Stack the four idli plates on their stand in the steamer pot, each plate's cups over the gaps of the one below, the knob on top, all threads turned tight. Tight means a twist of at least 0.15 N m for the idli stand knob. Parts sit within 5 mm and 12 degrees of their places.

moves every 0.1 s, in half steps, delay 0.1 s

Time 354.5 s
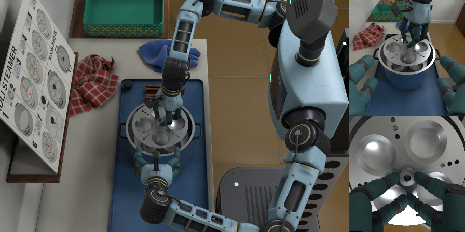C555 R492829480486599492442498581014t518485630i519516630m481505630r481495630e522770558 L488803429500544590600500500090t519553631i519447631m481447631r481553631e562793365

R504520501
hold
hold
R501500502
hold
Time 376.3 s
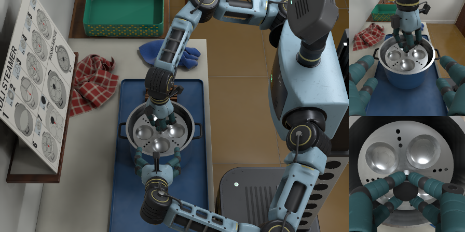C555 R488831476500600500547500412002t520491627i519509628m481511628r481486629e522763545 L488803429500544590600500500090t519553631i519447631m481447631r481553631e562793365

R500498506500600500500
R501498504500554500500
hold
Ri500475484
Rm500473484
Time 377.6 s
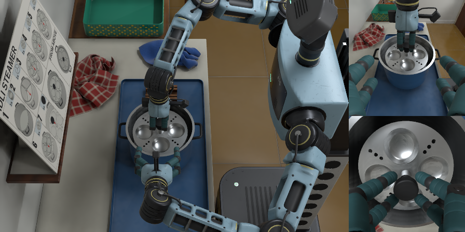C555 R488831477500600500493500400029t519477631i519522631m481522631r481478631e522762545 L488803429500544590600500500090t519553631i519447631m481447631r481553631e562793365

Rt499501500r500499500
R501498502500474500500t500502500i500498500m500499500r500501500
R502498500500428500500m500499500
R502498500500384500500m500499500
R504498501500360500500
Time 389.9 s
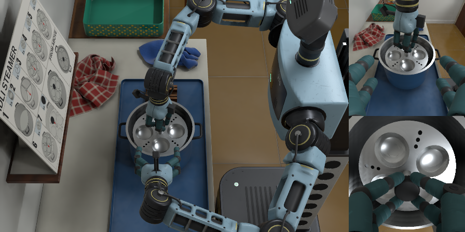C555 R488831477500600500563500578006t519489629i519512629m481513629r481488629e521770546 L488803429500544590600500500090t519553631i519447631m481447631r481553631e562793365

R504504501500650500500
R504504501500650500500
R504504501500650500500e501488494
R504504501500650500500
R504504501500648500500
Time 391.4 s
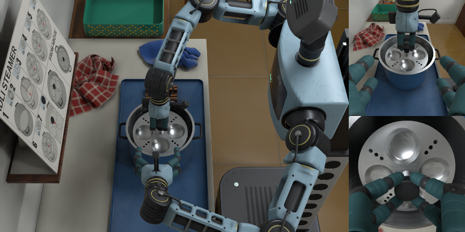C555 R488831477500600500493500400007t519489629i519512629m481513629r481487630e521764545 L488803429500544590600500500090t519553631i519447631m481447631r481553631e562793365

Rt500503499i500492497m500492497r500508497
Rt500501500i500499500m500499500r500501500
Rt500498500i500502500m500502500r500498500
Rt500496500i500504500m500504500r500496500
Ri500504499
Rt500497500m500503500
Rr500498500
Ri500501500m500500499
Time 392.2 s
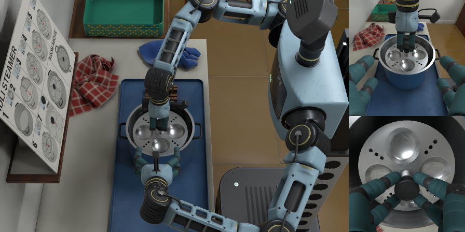C555 R488831477500600500493500400017t519484629i519517629m481518630r481482630e521764545 L488803429500544590600500500090t519553631i519447631m481447631r481553631e562793365

R504498501500474500500m500499500
R504498501500428500500
R504498501500384500500t500498501i500501501m500501501r500499500
R503498503500360500500t499497501i500503501m500503501r500498500
R501498502500354500500t499496501i500503501r500497501
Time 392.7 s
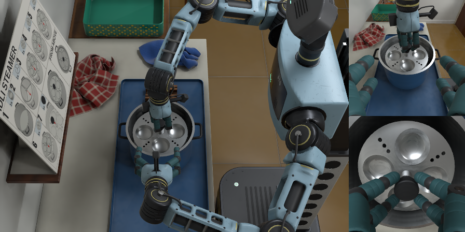C555 R488831477500600500546500411020t519482630i519518630m481518630r481481630e521766545 L488803429500544590600500500090t519553631i519447631m481447631r481553631e562793365

R501498502500352500500i500503501m500503501
R501498502500352500500t500497501
R501498502500352500500
R503500503500352500500m500501500r500499500
R503500503500352500500i500501500
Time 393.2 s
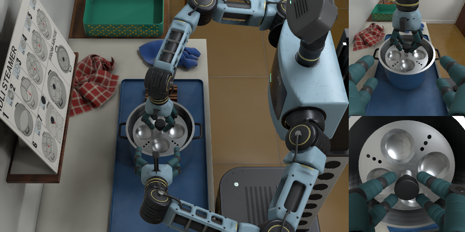C555 R488831477500600500599500510027t519478631i519521631m481521631r481478631e521768546 L488803429500544590600500500090t519553631i519447631m481447631r481553631e562793365

R503500503500350500500m500501500
R501498502500350500500
R502498500500352500500
R502500500500352502500e500504500
R501500502500352502500
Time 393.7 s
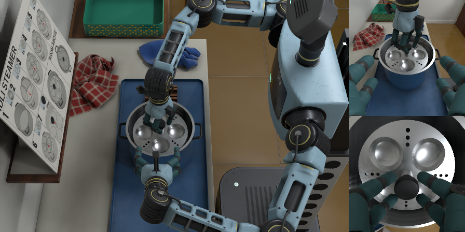C555 R488831477500600500536500593027t519478631i519522631m481522631r481478631e520770546 L488803429500544590600500500090t519553631i519447631m481447631r481553631e562793365

R503498503500352500500
R503498503500352500500
R503498503500352500500
R501500502498350500500
R501500502500350500500
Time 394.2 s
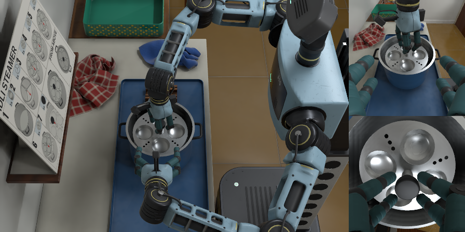C555 R488831477500600500443500582027t519478631i519522631m481522631r481478631e520771546 L488803429500544590600500500090t519553631i519447631m481447631r481553631e562793365

R501500502500352500500
R501498502500352500500
R503498503500352500500
R501498502500352500500
R503500503500352500500
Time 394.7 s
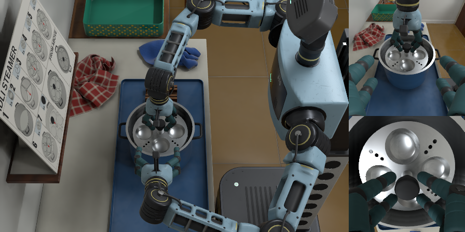C555 R488831477500600500403500476027t519478631i519522631m481522631r481478631e520773547 L488803429500544590600500500090t519553631i519447631m481447631r481553631e562793365

R502500500500352500500
R504500501500376500500t500505500i500496500m500495500r500505500
R502498500500424500500
Rt500505500i500496500
R501498502500492500500t500504500i500496500m500495500r500505500
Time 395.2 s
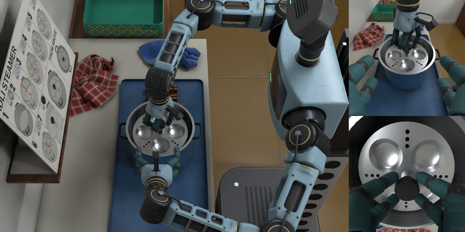C555 R488831477500600500438500422019t519483631i519519631m481518631r481482631e520774547 L488803429500544590600500500090t519553631i519447631m481447631r481553631e562793365

Ri500496500
Rt500507498i500491497m500490497r500510497
Rt500513494i500482492m500481491r500519491
Rt500513494i500482492m500480490r500520491
R503502503500526500500t500508496i500487494m500485493r500514493
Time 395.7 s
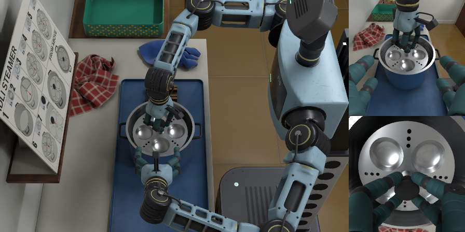C555 R488831477500600500438500422008t519488630i519513629m481513630r481487630e520774547 L488803429500544590600500500090t519553631i519447631m481447631r481553631e562793365

R503508503500570500500t499506498i500490496m500488495r500512495
R503510503500612500500t499505498r500511495
R503510503500636500500t499506498i500489496m500487495r500512495e500498498
R501510502500644500500t500507497i500487494m500484493r500514494e501492496
R501510502500646500500t500509496i500484493m500482492r500516493e500496494
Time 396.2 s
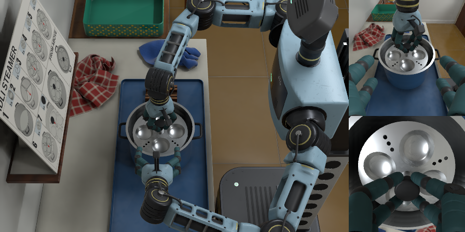C555 R488831477500600500400500494008t519488629i519513629m481513630r481487630e520773547 L488803429500544590600500500090t519553631i519447631m481447631r481553631e562793365

R503510503500646500500t500510496i500483492m500481491r500517492e500498498
R503510503500646500500t499511496i500482492m500480491r500519491
R503510503498646500500t499511495i500481491m500479490r500520490
R503510503500646500500
R503510503500646500500
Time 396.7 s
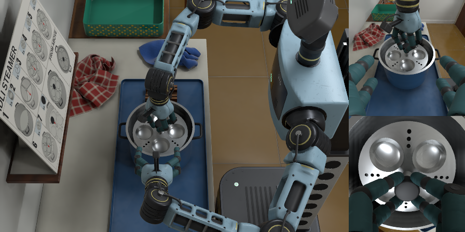C555 R488832477500600500438500578007t519489629i519512629m481513630r481488629e520772546 L488803429500544590600500500090t519553631i519447631m481447631r481553631e562793365

R503510503500646500500
R503510503500646500500
R503510503500646500500
R503510503500646500500i500481490m500478489r500520490
R503510503500646500500t499511495i500480490r500521490
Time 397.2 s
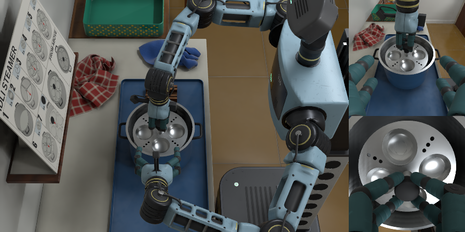C555 R488832477500600500548500588007t519489629i519512629m481513629r481488629e520771546 L488803429500544590600500500090t519553631i519447631m481447631r481553631e562793365

R503508503500636500500
R503508503500620500500t499512495m500477489r500522489
R504508501500604500500t499513494m500477488e501494496
R504508501500594500500e501494496
R503508503500590500500e501492496
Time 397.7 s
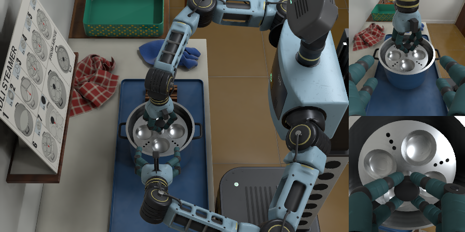C555 R488832477500600500597500524007t519488629i519512629m481512629r481488629e521769546 L488803429500544590600500500090t519553631i519447631m481447631r481553631e562793365

R503508503500590500500
R503508503500590498500
R503508503500590498500
R503508503500574500500
R504508501500548500500
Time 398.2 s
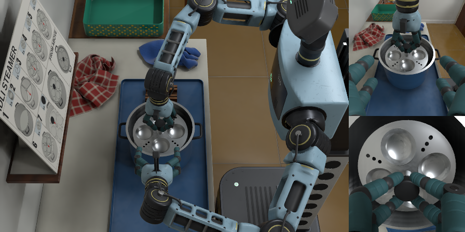C555 R488832477500600500594500465007t519488629i519511629m481513629r481488629e521768546 L488803429500544590600500500090t519553631i519447631m481447631r481553631e562793365

hold
hold
hold
hold
R503508503500526500500
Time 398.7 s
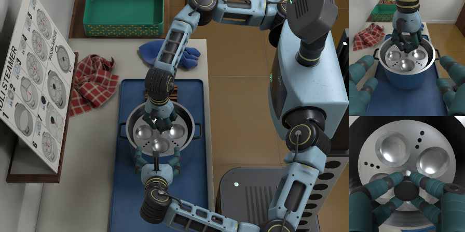C555 R488832477500600500592500460007t519488629i519511629m481513629r481488629e521768545 L488803429500544590600500500090t519553631i519447631m481447631r481553631e562793365

R503508503500548500500
R503508503500568500500
R503508503500570498500
R501508502500552498500
R501508502
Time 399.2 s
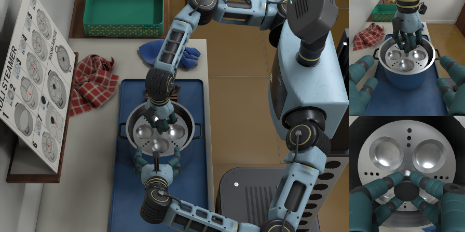C555 R488832477500600500569500428006t519488629i519511628m481513629r481488629e521767545 L488803429500544590600500500090t519553631i519447631m481447631r481553631e562793365

R501508502500512500500
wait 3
Rt500511495i500484492m500480490r500518491
Rt500503499i500495498m500492497r500507497
Rt499493501i500508502m500505501r500494501
Rt499489502i500512503m500510502r500489502
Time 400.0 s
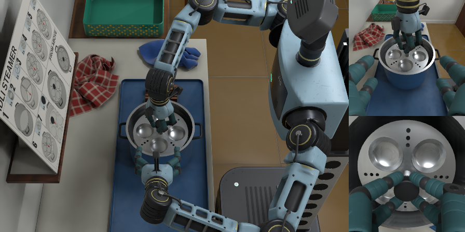C555 R488832477500600500568500426008t519487629i519511628m481514630r481487629e521767545 L488803429500544590600500500090t519553631i519447631m481447631r481553631e562793365

Rt499488502i500514503m500511502r500488502
R501506504i500513502m500510501r500488502
Rt500498500i500505501m500504500r500495501
Ri500501500m500501500r500499500
R502490500t500489500i500510500m500511500r500489500
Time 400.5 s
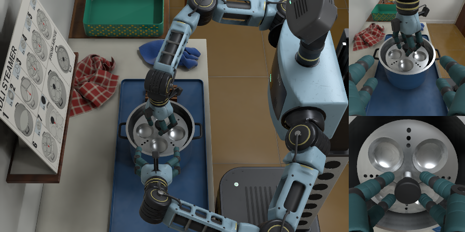C555 R488833477500600500567500425033t519476631i519525631m481525631r481475631e521767545 L488803429500544590600500500090t519553631i519447631m481447631r481553631e562793365

R502474500t500486500i500513500m500514500r500487500
R501448502m500512500r500488500
R503422505
R504404516
R502396532
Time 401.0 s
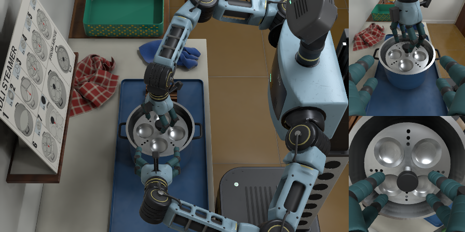C555 R488819478500600500567500425059t519462631i519538631m481537631r481463631e522762546 L488803429500544590600500500090t519553631i519447631m481447631r481553631e562793365

R502404556
R502418581
R503436596
R504450600
R505462588
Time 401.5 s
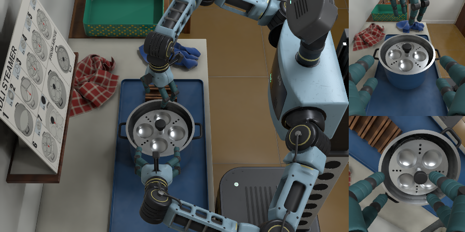C555 R488804495499600500567500425059t519462631i519538631m481538631r481462631e526756560 L488803429500544590600500500090t519553631i519447631m481447631r481553631e562793365

R504474567
R503484544
R502492523
R501496511
hold
